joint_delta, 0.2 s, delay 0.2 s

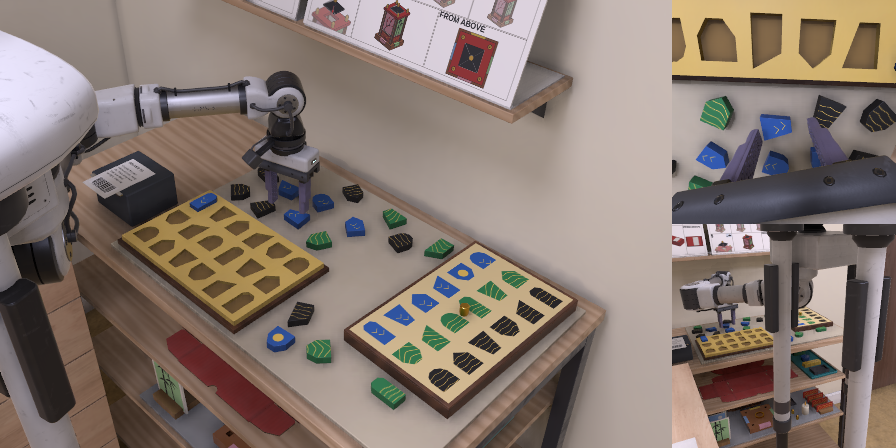R joints -46 84 90 93 -84 -90 -50, 784 -8 856, -1 0 -100, -5 100 0, 58. Torso joints 639. Base. Camera -192 -720 1722, 68 42 -61, 53 -85 1

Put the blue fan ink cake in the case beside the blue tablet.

R516498504490504509556500 B500500500
